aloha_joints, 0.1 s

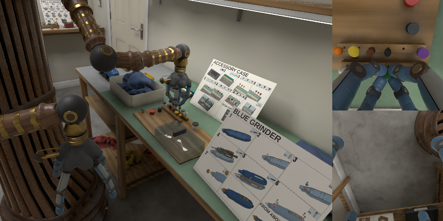R joints 86 37 -104 118 37 -104 -58, 503 -304 56, 0 0 -100, 0 100 0, 195, tips 0 -110 179, 109 0 179, 0 109 179, -109 0 179. L joints -41 55 97 101 -51 -93 -54, 618 365 68, 2 -6 -100, -99 -13 -2, 11, tips 0 15 179, 15 0 179, 0 -15 179, -15 0 179. Torso joints 456. Base. Camera 903 -734 663, -26 83 -50, 94 34 7
[-0.713, 0.955, 1.688, 1.755, -0.894, -1.621, -0.946, 0.05, 0.000, 0.015, 0.179, 0.015, 0.000, 0.179, 0.000, -0.015, 0.179, -0.015, 0.000, 0.179, 1.495, 0.643, -1.809, 2.059, 0.646, -1.823, -1.014, 1.00, 0.000, -0.110, 0.179, 0.109, 0.000, 0.179, 0.000, 0.109, 0.179, -0.109, 0.000, 0.179, 0.456, 0.000, 0.000, 0.000]

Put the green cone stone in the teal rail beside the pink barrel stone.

[-0.686, 0.968, 1.650, 1.789, -0.917, -1.672, -0.978, 0.00, 0.000, 0.010, 0.176, 0.007, 0.000, 0.175, 0.000, -0.007, 0.175, -0.006, 0.000, 0.174, 1.494, 0.643, -1.808, 2.059, 0.646, -1.823, -1.014, 1.00, 0.000, -0.110, 0.179, 0.109, 0.000, 0.179, 0.000, 0.109, 0.179, -0.109, 0.000, 0.179, 0.456, 0.000, 0.000, 0.000]
